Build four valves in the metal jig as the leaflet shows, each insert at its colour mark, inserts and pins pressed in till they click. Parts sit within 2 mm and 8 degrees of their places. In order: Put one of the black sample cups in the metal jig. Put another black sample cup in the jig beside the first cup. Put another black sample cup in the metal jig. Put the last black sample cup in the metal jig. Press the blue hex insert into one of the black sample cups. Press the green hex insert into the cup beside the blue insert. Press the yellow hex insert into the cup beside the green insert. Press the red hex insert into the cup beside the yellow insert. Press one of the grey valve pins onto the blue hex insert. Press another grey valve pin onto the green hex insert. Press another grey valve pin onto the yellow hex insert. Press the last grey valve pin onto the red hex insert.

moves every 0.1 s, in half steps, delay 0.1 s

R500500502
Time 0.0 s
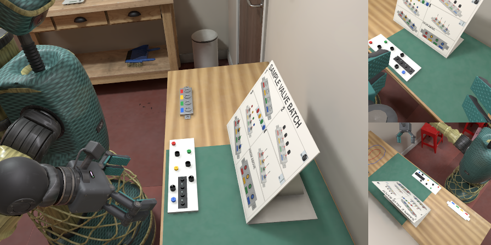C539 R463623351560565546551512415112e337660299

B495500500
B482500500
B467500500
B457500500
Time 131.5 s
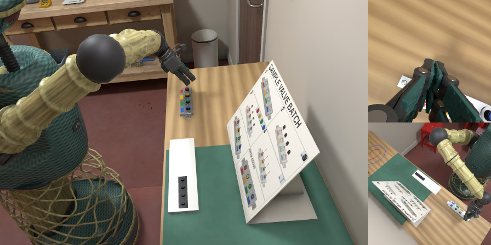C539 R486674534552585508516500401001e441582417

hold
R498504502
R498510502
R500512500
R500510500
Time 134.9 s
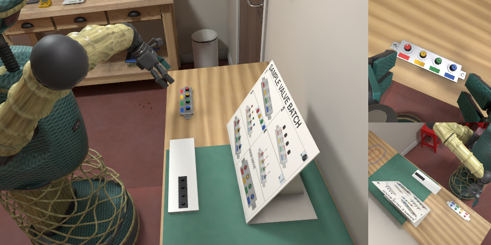C539 R465657514553585509516500401100e426571394

hold
hold
hold
hold
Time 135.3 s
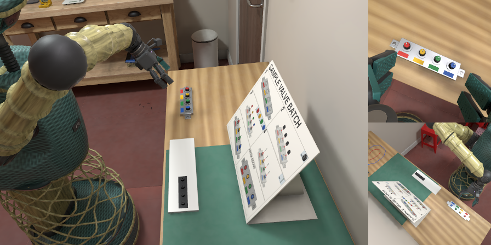C539 R465657513552585508516500401100e426571394

hold
hold
hold
hold
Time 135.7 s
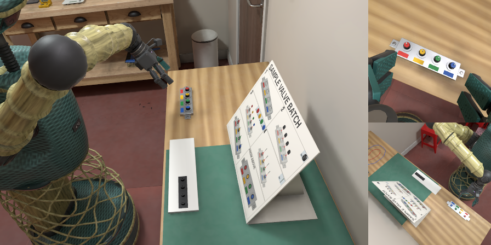C539 R465657513552585508516500401100e426571394

hold
hold
hold
hold
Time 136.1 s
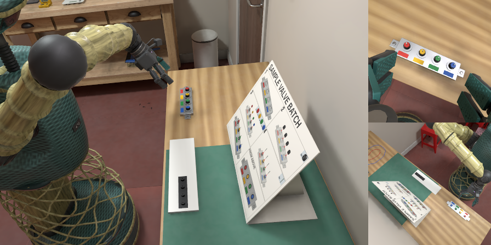C539 R465657513552585508516500401100e426571394

done
